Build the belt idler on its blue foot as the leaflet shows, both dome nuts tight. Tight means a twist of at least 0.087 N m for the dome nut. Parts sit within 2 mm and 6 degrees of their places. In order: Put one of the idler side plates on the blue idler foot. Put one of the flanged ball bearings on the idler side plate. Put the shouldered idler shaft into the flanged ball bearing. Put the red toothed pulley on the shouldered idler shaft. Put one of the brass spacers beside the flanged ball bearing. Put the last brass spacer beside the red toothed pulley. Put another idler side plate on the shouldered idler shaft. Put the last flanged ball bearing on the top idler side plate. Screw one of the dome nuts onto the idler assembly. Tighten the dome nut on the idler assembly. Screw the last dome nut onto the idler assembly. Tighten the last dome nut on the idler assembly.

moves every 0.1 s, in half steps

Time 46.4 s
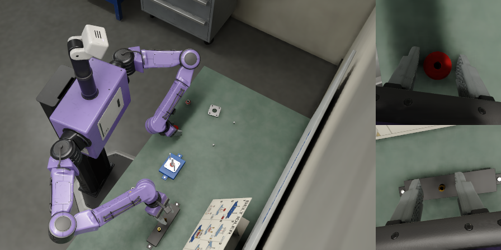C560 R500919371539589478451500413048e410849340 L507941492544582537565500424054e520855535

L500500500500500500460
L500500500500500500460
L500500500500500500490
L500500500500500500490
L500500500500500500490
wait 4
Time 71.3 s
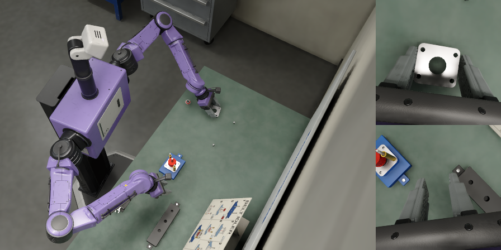C560 R499912399548586518538498408033e407847340 L559941520554582481468499405061e486854588

R495500422501546499500
R495500422500546497500
R495500422501548499500
R495498422501548499504
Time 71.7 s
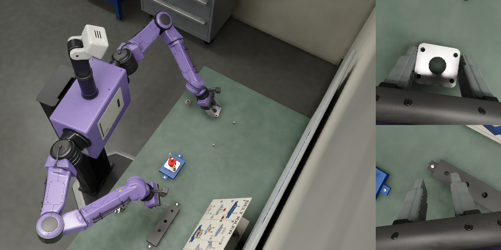C560 R498912385552585505510499401037e399849339 L559941520554582481468499405061e486854588

R494502430501542499500
R495504443499534499500
R496506466499520499500
hold
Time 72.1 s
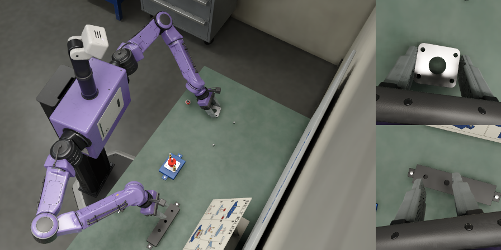C560 R497912375553585494488500401041e395850340 L559941520554582481468499405061e486854588

R499502496500502500500
R500500500
hold
L499494499
L492474488500506500500
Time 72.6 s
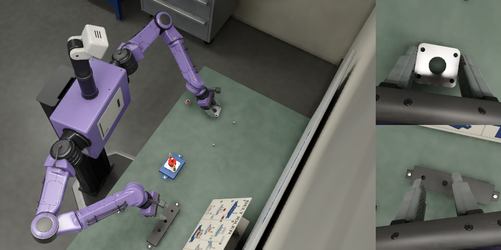C560 R497913374553585493487500401041e395850340 L559941520554582481468499405061e486854588

L485454474501516499500
L472448453501528499500
L460458437500538500500
L452468425500544500500
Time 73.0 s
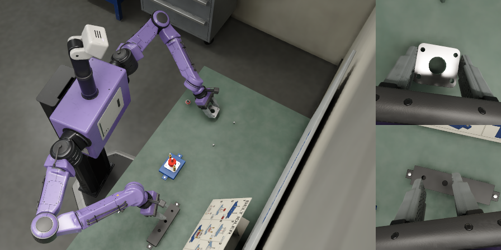C560 R497913374553585493487500401041e395850340 L554934513552582475455500411061e483855590

L452472422500548500500
L452472422500548500500
L451472423499548501500
L448474423499546501500
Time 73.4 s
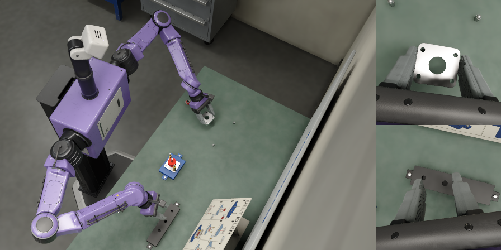C560 R497913374553585493487500401041e395850340 L546929499542582461432501427061e485853589

L448472423499546501500
L448472423500546500500
L449472425500546500500
L448474426500546500500
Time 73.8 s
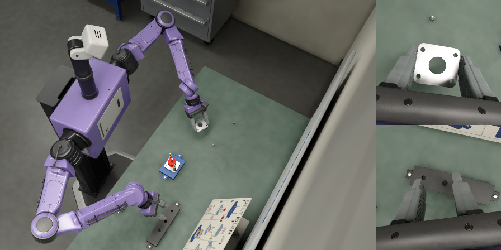C560 R497913374553585493487500401041e395850340 L537924486529582451414500449061e490850585

L448474426499546501500e542476466
L448472426499548501500e542480463
L448472426499548501500e544476459
L449472427500548500500
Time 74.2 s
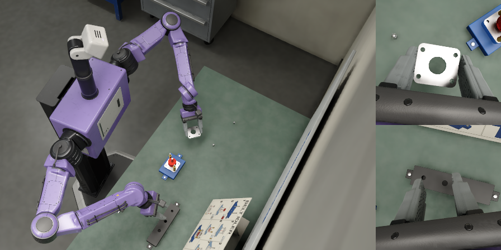C560 R497913374553585493487500401041e395850340 L527919473514582445403500476061e498845579

L448472429500546500500
L448472429500546500500
L446474427499546501500
L448472429499546501500
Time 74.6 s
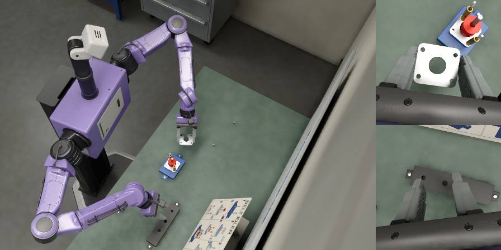C560 R497913374553585493487500401041e395850340 L518915460498582443400500505061e506840569

L448472429499546501500
L448472432499546499500
L448476432499546499500
L449492433499546501500
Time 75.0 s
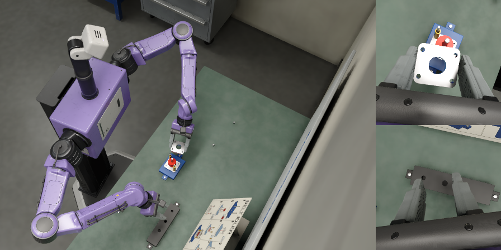C560 R497913374553585493487500401041e395850340 L509910447482582446405500532061e513837556

L453512438499542501500
L467538457499530501500
L483550478
L495542494500504500500
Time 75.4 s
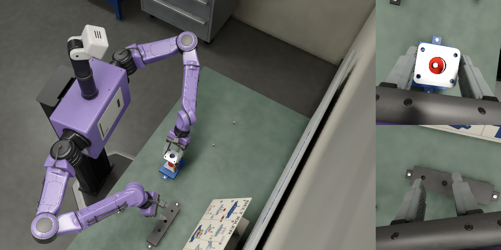C560 R497913374553585493487500401041e395850340 L502915438471582451414500551061e517841545

hold
hold
hold
hold
